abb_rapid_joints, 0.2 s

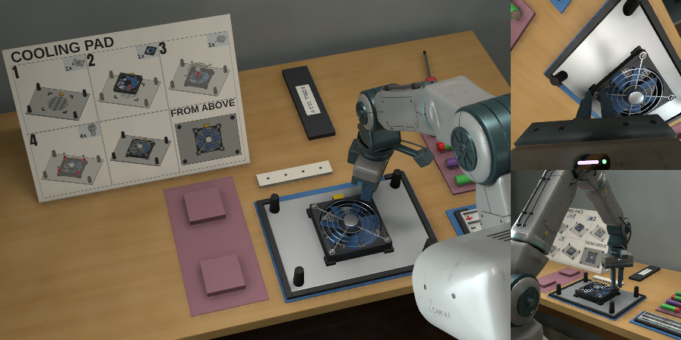R joints -25 36 -3 98 2 46 -48, 548 211 48, 1 0 -100, -94 33 -1, 15. Torso joints 453. Base. Camera -353 355 1181, 64 5 -77, 7 -100 -1
MoveAbsJ [-25.4,35.7,-2.5,98.3,1.6,45.7,-48.2], vmax, fine, tool0;
g_MoveTo 14.7;
Set_torso [453.0];
Set_base [0.0,0.0,0.0];

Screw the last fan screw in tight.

MoveAbsJ [-21.2,35.8,3.2,98.1,-3.2,46.2,-73.5], vmax, fine, tool0;
Set_base [0.0,0.1,0.0];
